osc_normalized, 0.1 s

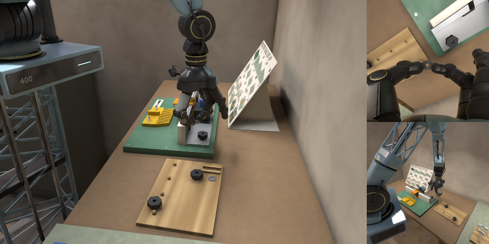R 567 199 138, 1 1 -100, 23 97 1, 15, tips 0 -21 157, 30 100 174, 0 17 159, -30 100 174. Base. Camera 942 -490 518, -47 77 -44, 86 52 -1

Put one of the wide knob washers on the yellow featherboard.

[-0.131, 0.054, 0.013, -0.005, -0.004, 0.215, 1.00, 0.000, 0.000, 0.000, 0.000, 0.000, 0.000, 0.000, 0.000, 0.000, 0.000, 0.000, 0.000, 0.000, 0.000, 0.000]
